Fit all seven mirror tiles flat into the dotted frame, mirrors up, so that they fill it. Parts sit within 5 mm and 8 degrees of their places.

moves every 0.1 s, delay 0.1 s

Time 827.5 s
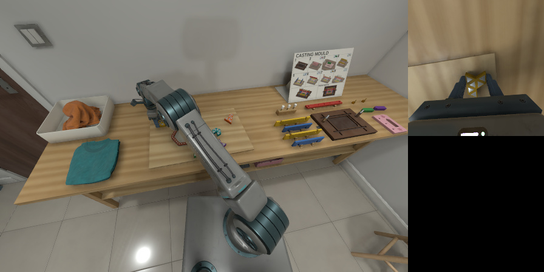C552 R429660396500600499486501599046e479572330

R502475499500498500500
R509477497500490500500
R518488494500480500500
R529493491500468500500
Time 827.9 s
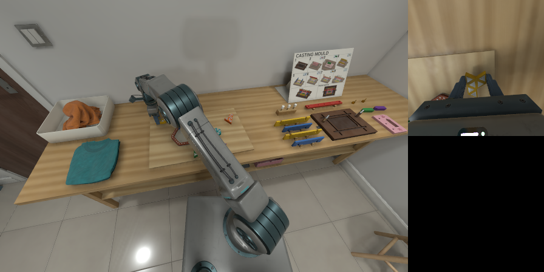C552 R431653396500600499480501598046e481568328

R537493487500458500500
R540494485500454500500
R541495485500453499500
R541496485500453499500
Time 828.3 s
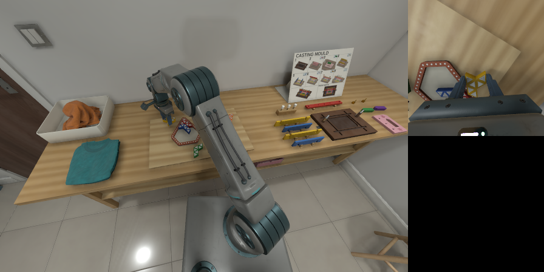C552 R445650390500600499429500571046e492554326

R540497485499453500500
R540498486499453500500e536481498
R540499486499453499500e536483497
R540499485500453499500
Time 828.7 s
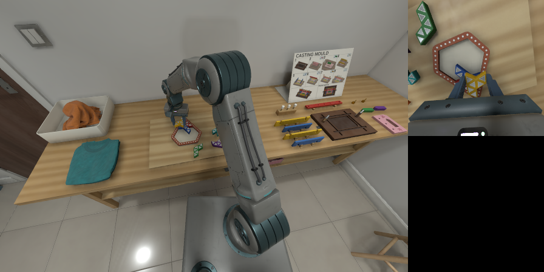C552 R465649383500600499400500498046e507544324

R539500486500455500500
R532502489499463500500
R523505492499473500500
R511509495500486500500
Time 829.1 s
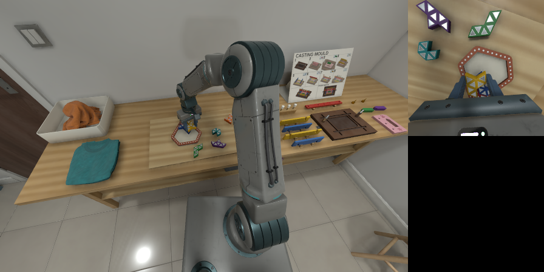C552 R480650378500600499419500441046e520538321

R504510499
R500507500
R500502500500500499500
hold
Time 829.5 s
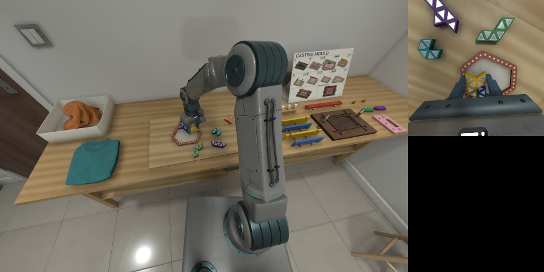C552 R482653377500600499424499435046e522539322

R500500500500500500500
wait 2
R500501501
R500503501
R500506500
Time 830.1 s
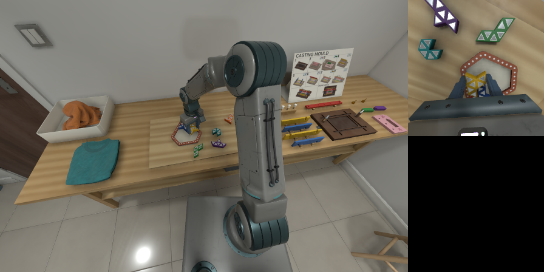C552 R482653377501600499424500435046e522539322

R500508499
R500509500
R500508501500499500500
R499506502500498500500
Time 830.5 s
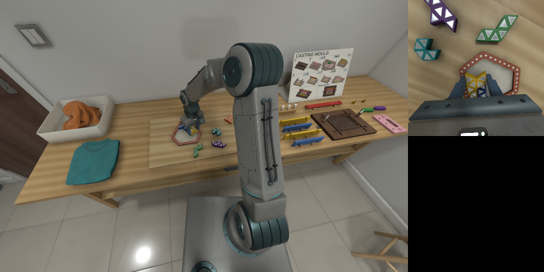C552 R482656377501600499424500435046e521540324

R499503502
R500502501
hold
hold
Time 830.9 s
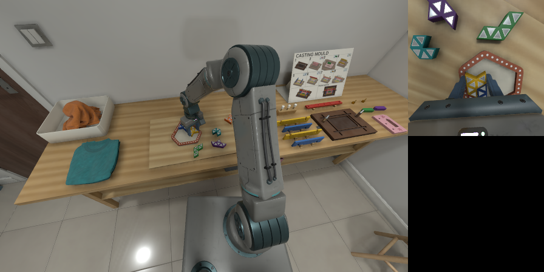C552 R482659378501600499425500433046e521541325

R500500499500500500510
R500500499500500500505
R500500500
hold
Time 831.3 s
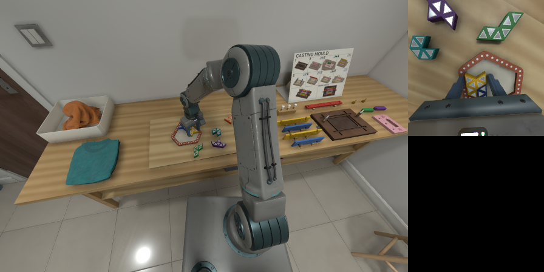C552 R482659378501600499425500433055e521541325

R500498500
R500489500
R500479500500498500500
R502480495500490500500
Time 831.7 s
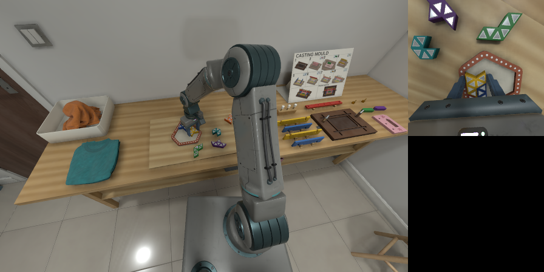C552 R482657378501600499425500433051e521540324

R505486488500480500486
R508492481500467500500
R511495476500458500500
R511498474499454501500
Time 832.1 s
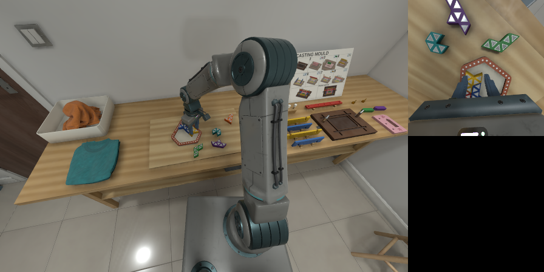C552 R484650374501600499442500419038e526536319

R511500474499453501500
R512503474500453500500
R511506474500455500500
R509509479500463500500
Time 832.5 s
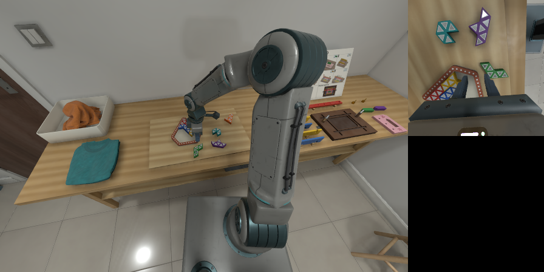C552 R489650362500600499517499401037e533532314

R506511486500473500500
R503510492500486500500
R501508497499496500500
R500505500
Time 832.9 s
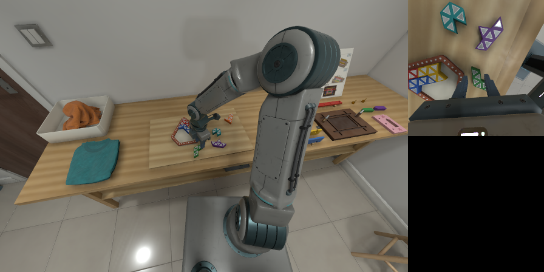C552 R492654355500600499555500417037e536532313

R500502501500500500500
hold
hold
R500503500
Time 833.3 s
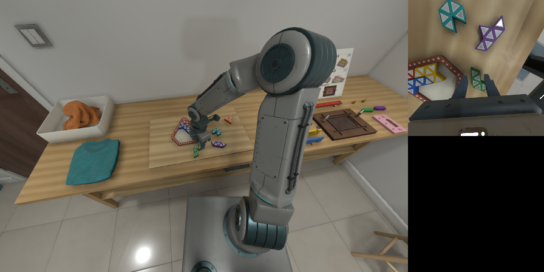C552 R492656355500600499556499417037e536532314

R500507500
R500510500
R500509500500500500496
R500506500
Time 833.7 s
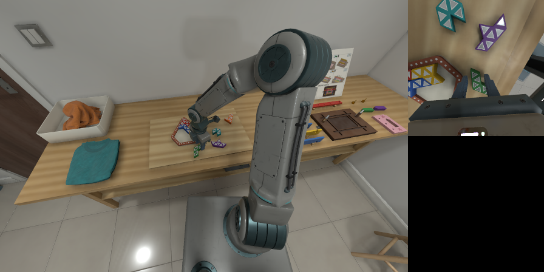C552 R492658355500600499556499417037e536534316

hold
hold
R500500500500500500486
hold
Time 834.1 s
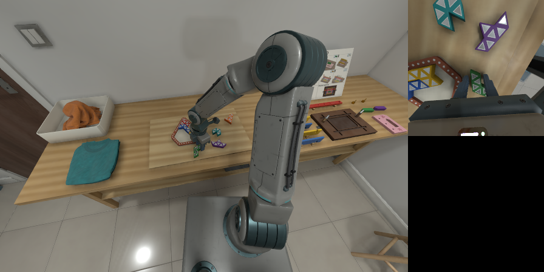C552 R492660355500600499556499417033e535534317

R500500500500500500495
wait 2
R500487500
R500475500500502500500
R499479501500510500500
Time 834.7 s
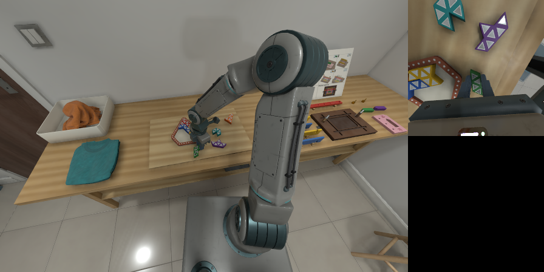C552 R492659355500600499556499417022e536533316

R497490502500520500500
R494495504500532500500
R493495505500541500500
R493496506500545500500
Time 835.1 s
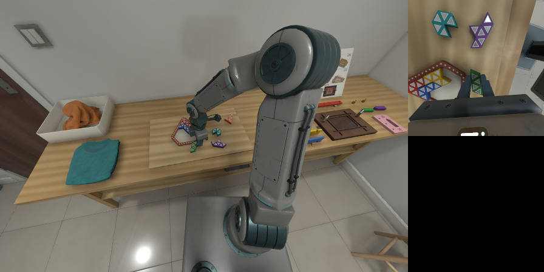C552 R491652356500600499529499404022e534531311

R493497505500546500500
R493497505500546500500
R493497506500546500500
R493497506500547500500
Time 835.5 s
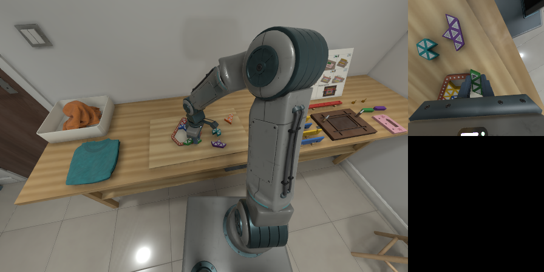C552 R488650358500600499461499408022e528530310

R493497506500547500500
R494498505500546500500
R494499505500546500500
R493499505500546500500
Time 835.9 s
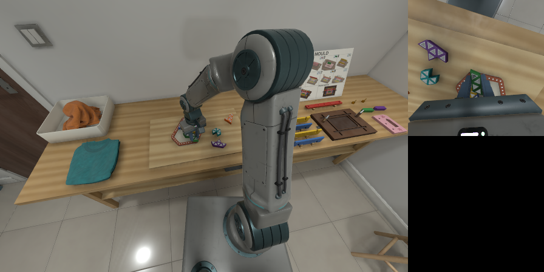C552 R485649361500600499411500455022e523530309

R493499506500546500500
R493499506501547500500
R494500506501547500500
R493500506500546501500
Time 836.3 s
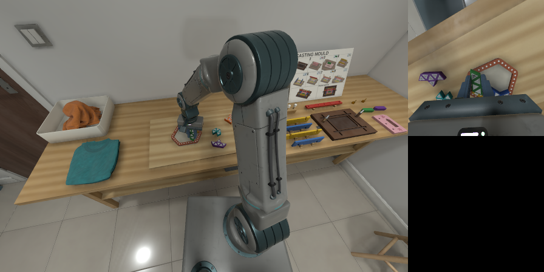C552 R482649363500600499401501515022e517531308

R493500506500546501500
R494500505500546500500
R494501505500545500500
R495503504500537500500
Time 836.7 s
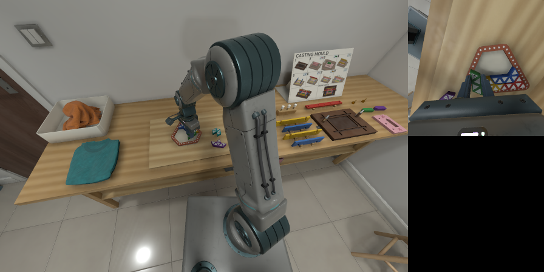C552 R479649366500600499442501581022e511532308

R496504503500526500500
R498507501501514500500
R500510500
hold
